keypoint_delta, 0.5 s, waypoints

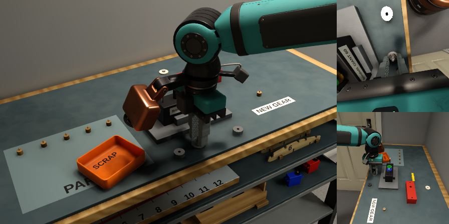R 53 486 623, 0 100 0, 49 0 -87, 22. Camera 520, -1 56 83, 100 2 0

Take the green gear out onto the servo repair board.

R497430514
